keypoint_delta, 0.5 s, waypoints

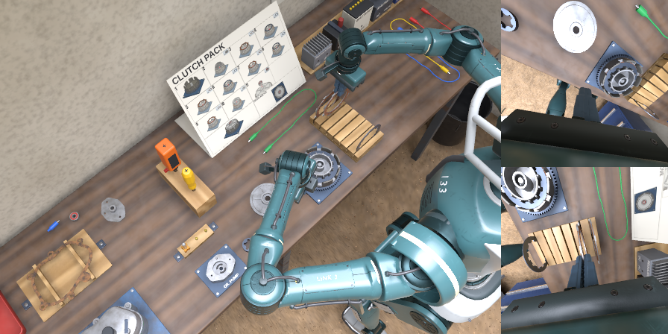R 216 1163 800, -2 100 1, -67 -2 74, 3. L 96 1183 496, 16 98 12, 47 -18 86, 0. Base. Camera 1328, -3 90 43, 100 4 0

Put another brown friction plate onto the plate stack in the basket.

R448463423475501516480497508 L500500500502499504498501496
